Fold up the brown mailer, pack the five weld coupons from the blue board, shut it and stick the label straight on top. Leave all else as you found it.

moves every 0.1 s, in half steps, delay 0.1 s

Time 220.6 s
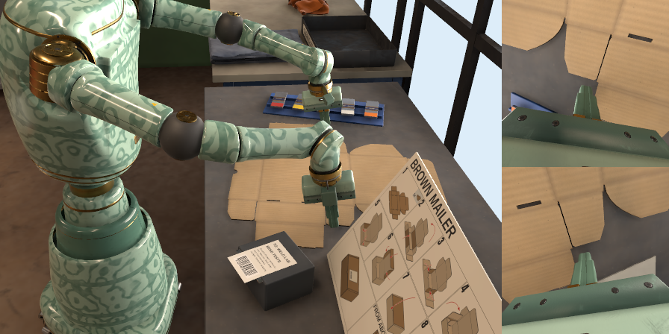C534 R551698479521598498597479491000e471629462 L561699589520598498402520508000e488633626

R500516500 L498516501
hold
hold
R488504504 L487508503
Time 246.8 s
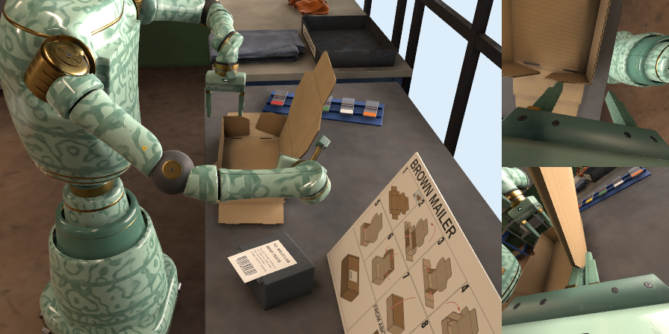C534 R530684525492536593595532496003e462655470 L485686587497599484400497503080e471632667

L469504430e530522442
L454506447
L455506464
L503506482
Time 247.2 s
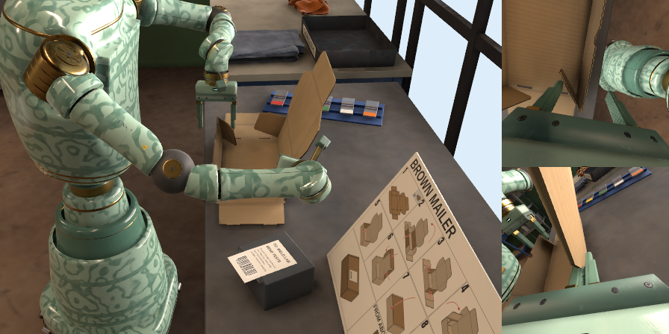C534 R530684525491536593595532497003e462655470 L479688573499599483400500503080e477636656

L559504496
L579500503
L573492505
L550464514502498499500
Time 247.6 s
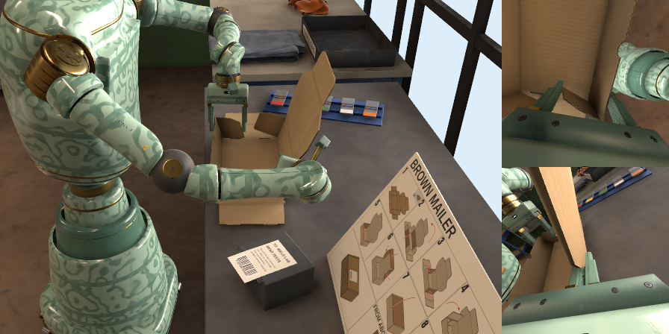C534 R530684525491536593595532497003e462655470 L491688572498598483400499503080e479636653

L531440529506492498500
L517446566505466503500
L512468601503438510478
L512494616498422517500
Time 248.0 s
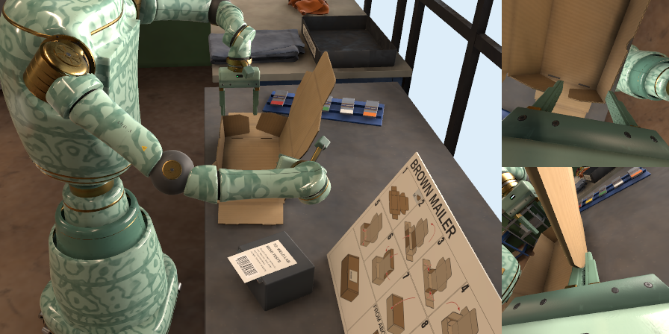C534 R530684525492535593595532496003e462655470 L496678582500599485401498486077e478628657

L515512617492414519467
L515522614489412522500
L516526608486414521477
L516530605485414523500
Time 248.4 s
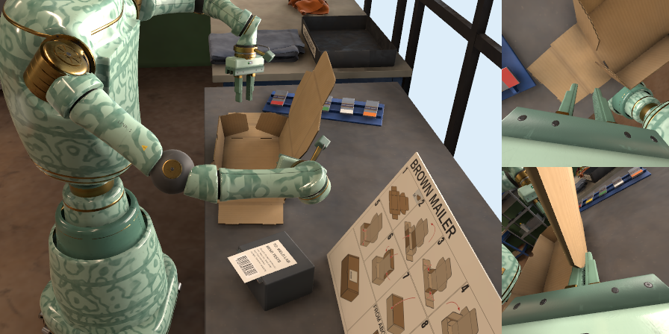C534 R530684525492535593595532496003e462655470 L499681607497597478430482431015e463625677

L515536601485416523495
L509560588482422525500
L504578571479432525500
L503558544486458514500
